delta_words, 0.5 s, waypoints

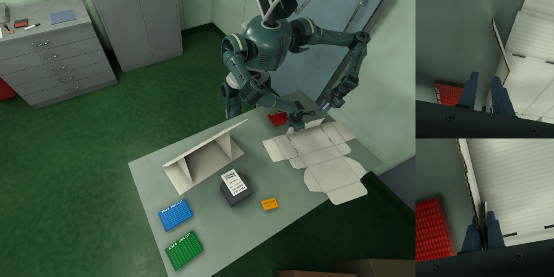R 520 947 699, 33 94 9, 28 -1 -96, 9. L 679 886 792, -23 97 -7, 29 0 -96, 22. Base. Camera 988, 1 83 55, 100 -1 0

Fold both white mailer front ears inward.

R down 1 tipaway 0 close 9 L right 53 down 57 away 40 tipaway 3 tipright 9 open 1 B500500500
